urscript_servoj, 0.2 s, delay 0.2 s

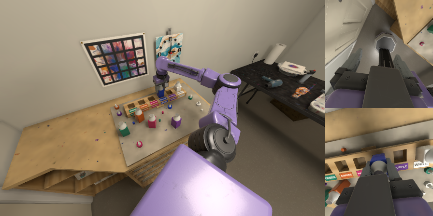R joints 113 86 69 95 -64 -99 62, 486 -532 990, 16 -7 -98, -40 -92 0, 43. L joints 156 53 62 114 -1 -125 101, 360 201 1229, 0 0 -100, 0 -100 0, 94. Torso joints 766. Base. Head -52 48. Camera 99 -62 1479, 41 -52 -75, -79 -62 0
servoj([1.9662, 1.5066, 1.1956, 1.6497, -1.1118, -1.7266, 1.0884]) # right
rq_move(138) # right
servoj([2.7227, 0.9164, 1.0901, 1.9964, -0.0175, -2.1883, 1.7552]) # left
rq_move(0) # left
set_torso([0.766])
set_base([0.000, 0.000, 0.0000])
set_head([-0.9068, 0.8459])

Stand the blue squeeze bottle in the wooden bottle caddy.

servoj([1.9332, 1.5069, 1.1614, 1.6514, -1.1595, -1.6365, 1.0580]) # right
rq_move(146) # right
servoj([2.7235, 0.9180, 1.0898, 1.9977, -0.0175, -2.1888, 1.7555]) # left
